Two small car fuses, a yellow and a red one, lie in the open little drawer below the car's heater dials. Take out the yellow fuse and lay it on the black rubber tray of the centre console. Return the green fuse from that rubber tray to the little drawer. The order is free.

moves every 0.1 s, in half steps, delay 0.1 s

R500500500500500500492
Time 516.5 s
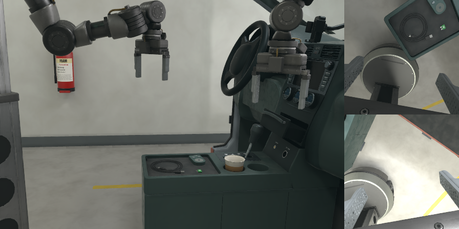C513 R571540459500600500580500440110e564450403 L484533532500600500580500440110e413500519

R512502527502490495500 L484502502503500497500
R529508568508472488485 L460506506507500494500
R541510599511460485500 L440510511510500491500
R543510609512456483492 L435510513512500492500
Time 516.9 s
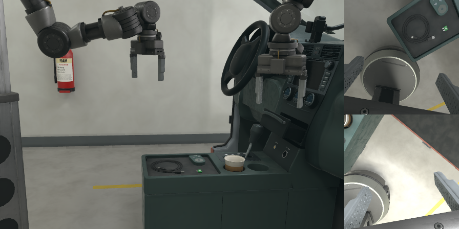C513 R575541468505600504587498451095e564451407 L479534533503600503580500440110e408502520

R544510612511456481500 L434510510513500490500
R546510608511456481493 L438510507513500490500
R546510608513456482500 L438510507510500491500
R545510610513456482492 L437510509510500491500
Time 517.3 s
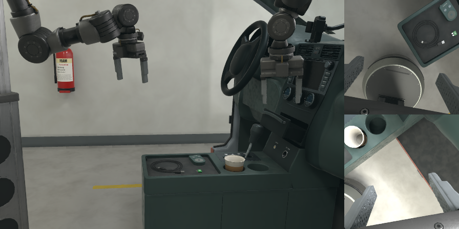C513 R584543490513598514597490479080e563455422 L466535535510599513580500440110e391506524

R545510610513454480500e490502572 L437510509512500492500
R545510610513454480494 L437510509512500492500
R547508600513458482500 L437510509512500492500
R546510584512462483494 L437510509511500490500
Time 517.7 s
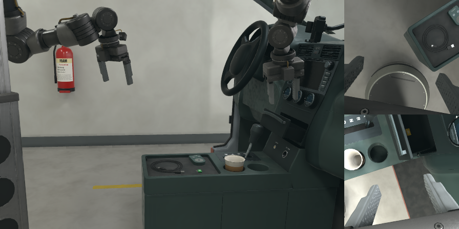C513 R593546512519594528597478510066e561455437 L453537536515597521580500440110e374506529

R547512567511466485500 L437508509511500490500
R548512559510466487500 L437508509512500492500
R536508542508474488500 L454506506509500495500
R519502522 L479504504503500497500
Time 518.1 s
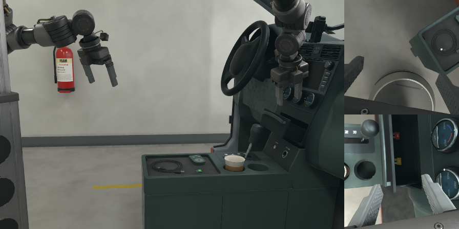C513 R602548526519590539590468531060e554457454 L440539538521593529580501440110e356502535

hold
hold
L501500498
hold
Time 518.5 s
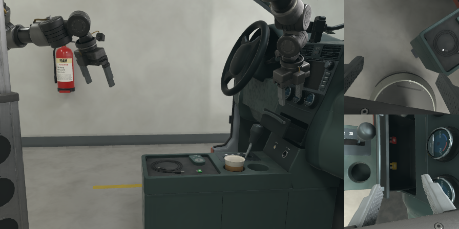C513 R604548527520589541588465533060e552457459 L439539538522593530580500440110e353501537

hold
L498500504
L499500502
R500500500
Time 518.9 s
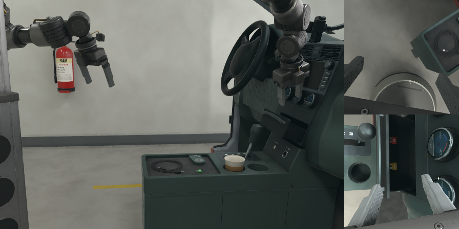C513 R603548528520589541588465533060e552457459 L438540539522593530580500440110e353501537

L500500500
hold
hold
L500502500
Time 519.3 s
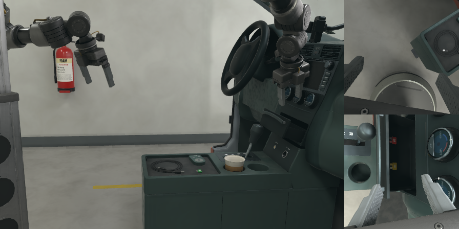C513 R603548528520589541588465533060e552457459 L438540539522593530580500440110e353501536

L500504500e500500509
R500498500 L500508500e500504509
Re514502484 L500510500e500510504
Re514504484 L500514500e498516499
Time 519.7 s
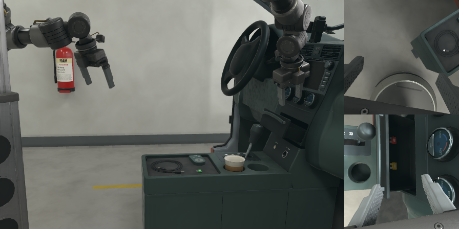C513 R603548528520589541588465533060e552457458 L438541539522593530580500440110e353501537

Re514508482 L500518500e499518502
Re514510482 L500520500e498522499
R500498500e514510482 L500524500e497524501
Re514510482 L500526500e497526501
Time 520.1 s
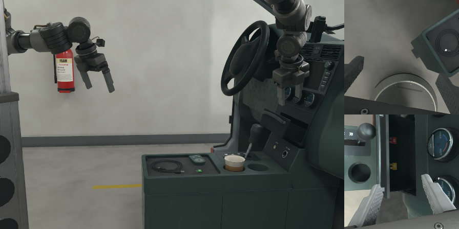C513 R603548528520589541588465533060e555459455 L438545539522593530580500440110e353505537

Re514512482 L500530500e499528502
Re514514482 L498532499e499532502
Re514516482 L500534500e499536502
Re514516482 L500536500e499538502
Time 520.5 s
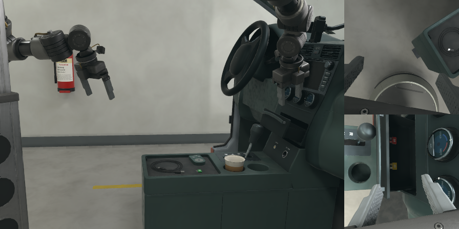C513 R603548528520589541588465533060e558461452 L438551538522593530580500440110e353511537

Re514518484 L500538500e498540499
Re513518486 L500540500e498540499
Re513518486 L500542500e498542499
Re512520488 L500544500e498542499
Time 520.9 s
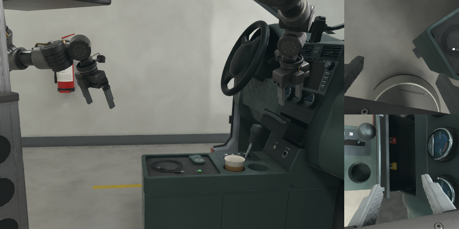C513 R603548528520589541588465533060e561465448 L438559539522593530580500440110e353519537

Re510520487 L500546500e498542499
Re509520489 L500548500e498542499
Re509520491 L500548500e497544497
Re509520491 L500548500e497544497
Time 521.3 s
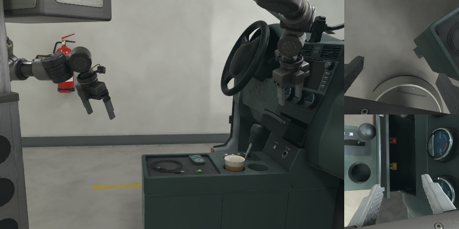C513 R603548528520589541588465533060e563469446 L438569539522593530580500440110e353528537

Re508520492 L500544500e498542499
Re507520494 L498540499e499542502
Re507520494 L500542500e499542502
Re507520494 L500542500e499542502
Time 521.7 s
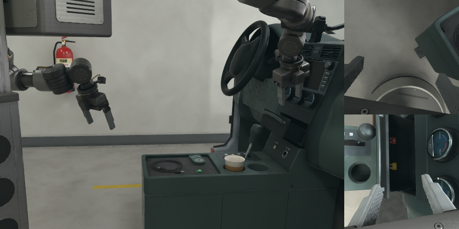C513 R603548528520589541588465533060e565473444 L438578539522593530580500440110e352537537

R500498500e506520496 L500542500e498542499
Re506520496 L500540500e497540501
Re503520497 L500540500e498542499
Re503520497 L500540500e499542502
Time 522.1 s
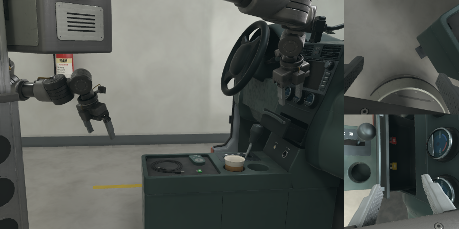C513 R603548527520589541588465533060e566478443 L438587539522593530580500440110e352545536

Re503520497 L500542500e499544502
Re503520499 L500542500e499542502
Re503520499 L500542500e498542499
R500500500e503518499 L500542500e498540499
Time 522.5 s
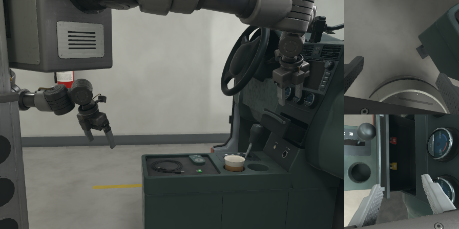C513 R603548528520589541588465533060e567483443 L438597539522593530580500440110e353556537

Re502518501 L500540500e499540502
Re502518501 L500536500e498540504
Re502520501 L500532500e500540504
Re501520503 L500530500e499540506
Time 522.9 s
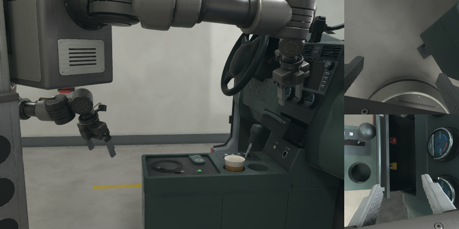C513 R603548527520589541588465533060e567486443 L438604539522593530580500440110e353563537

Re501516503 L500528500e500534504
Re499512502 L500526500e499528502
Re499510502 L500524500e498522499
R500502500e499510502 L498522499e498520499
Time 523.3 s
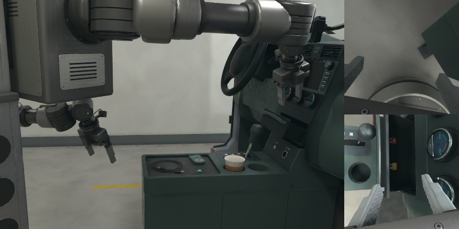C513 R603548527520589541588465533060e567489443 L438609539522593530580500440110e353570538

Re499508502 L500516500e497516501
L500514500e499512502
L500510500e498510499
L500508500e498508499
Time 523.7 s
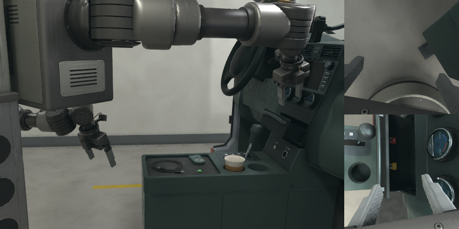C513 R603548528520589541588465533060e567491444 L438613539522593530580500440110e353574538

hold
hold
hold
R495510511504528506492
R493520521505556513484
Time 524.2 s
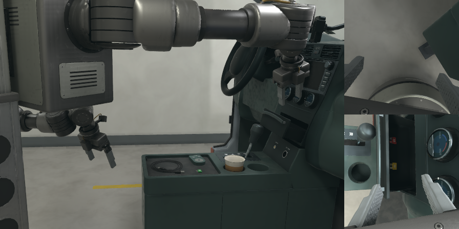C513 R603548528520589541588465533060e567491444 L438613539522593530580500440110e353574537

R490526528506570516500
R493522525504572515493
R496518520504570515500
R498516514506572516497
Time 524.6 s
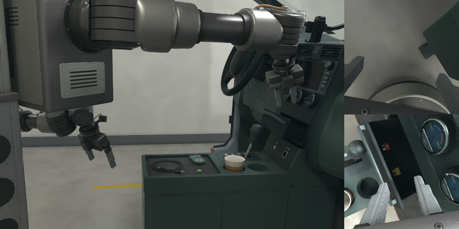C513 R602552532528590533596474490039e564494452 L438613539522593530580500440110e353574537

R500514509506572516500
R503512508504572515500
R503508508504572515500
R503506508505568513496
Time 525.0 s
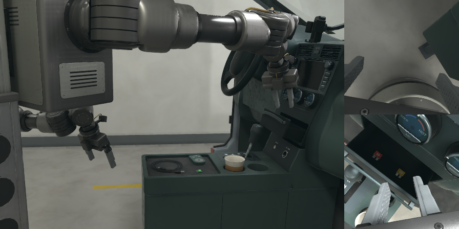C513 R602555535531593521581486443036e558494464 L439613539522593530580500440110e353574537

R503504503505550509500
R502502501502530505500
R502504501500520504500
R501502503500518504500
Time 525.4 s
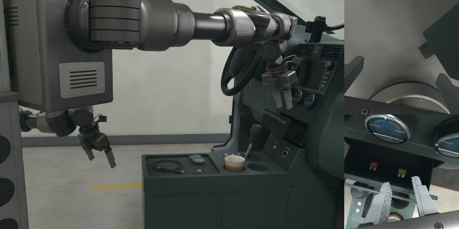C513 R602557536530594513556493417032e551491475 L438613539522593530580500440110e353574537

R501500503503518503500
R503498503504518502500
R505500502504518502500e477490523
R501502503500522504497e498494505
